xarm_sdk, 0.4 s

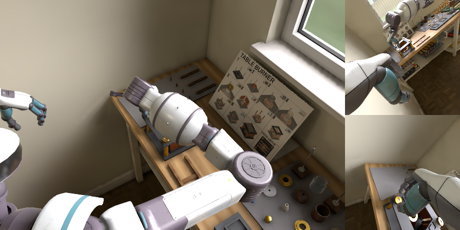R 714 -212 156, 1 0 -100, 99 -14 0, 29, tips 21 34 153, 34 83 154, 9 82 154. L 501 178 255, 1 0 -100, -50 86 -1, 58, tips 21 -19 153, 30 -97 154, 6 -97 155. Base. Camera -123 -447 1100, 66 10 -75, 15 -99 0
right.set_servo_cartesian([714.2, -211.9, 156.1, 179.7, -0.3, 81.7])
right.set_gripper_position(206)
right.move_thumb(20.8, 33.5, 152.6)
right.move_index(34.0, 83.5, 154.4)
right.move_middle(9.1, 82.0, 154.2)
left.set_servo_cartesian([500.8, 178.0, 255.0, -179.5, 0.3, -149.8])
left.set_gripper_position(413)
left.move_thumb(21.5, -19.0, 153.3)
left.move_index(29.8, -97.4, 154.4)
left.move_middle(6.0, -97.2, 154.6)
base.move(0.0, 0.0, 0.0)

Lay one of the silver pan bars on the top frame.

right.set_servo_cartesian([696.9, -310.0, 161.5, 178.7, -1.8, 77.0])
right.set_gripper_position(107)
right.move_thumb(22.0, 40.7, 151.9)
right.move_index(33.4, 78.2, 153.9)
right.move_middle(8.8, 78.4, 153.4)
left.set_servo_cartesian([500.4, 177.7, 255.2, -179.5, 0.3, -149.8])
left.set_gripper_position(412)
left.move_thumb(21.6, -19.0, 153.3)
left.move_index(30.3, -97.7, 154.8)
left.move_middle(6.0, -96.9, 154.1)
base.move(0.0, -0.1, 0.0)
